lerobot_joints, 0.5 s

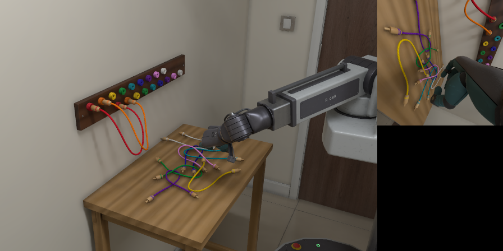R joints -52 80 48 -52 -88 39, 473 283 133, -3 -71 -70, 100 3 -7, 11, tips 17 26 104, 18 69 105, 7 36 87, -8 31 78, -18 32 70. Torso joints 703. Base. Camera 83 1450 784, 36 -84 -42, -92 -40 1
{"j1.pos": -52.0, "j2.pos": 80.1, "j3.pos": 47.9, "j4.pos": -52.5, "j5.pos": -88.5, "j6.pos": 39.0, "grip.pos": 12, "thumb_x.pos": 17.1, "thumb_y.pos": 26.3, "thumb_z.pos": 103.7, "index_x.pos": 17.6, "index_y.pos": 69.4, "index_z.pos": 105.0, "middle_x.pos": 6.6, "middle_y.pos": 35.9, "middle_z.pos": 87.2, "ring_x.pos": -8.3, "ring_y.pos": 31.1, "ring_z.pos": 78.2, "little_x.pos": -18.4, "little_y.pos": 32.4, "little_z.pos": 70.5, "t1.pos": 703.1, "forward.pos": 0.0, "left.pos": 0.0, "turn_left.pos": 0.0}

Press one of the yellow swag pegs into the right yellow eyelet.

{"j1.pos": -51.9, "j2.pos": 80.1, "j3.pos": 46.8, "j4.pos": -52.4, "j5.pos": -88.4, "j6.pos": 38.8, "grip.pos": 12, "thumb_x.pos": 17.5, "thumb_y.pos": 25.5, "thumb_z.pos": 103.7, "index_x.pos": 17.6, "index_y.pos": 69.4, "index_z.pos": 105.0, "middle_x.pos": 6.6, "middle_y.pos": 35.8, "middle_z.pos": 86.6, "ring_x.pos": -8.3, "ring_y.pos": 30.9, "ring_z.pos": 77.2, "little_x.pos": -18.1, "little_y.pos": 32.8, "little_z.pos": 71.2, "t1.pos": 703.1, "forward.pos": -1.1, "left.pos": -21.0, "turn_left.pos": 0.0}
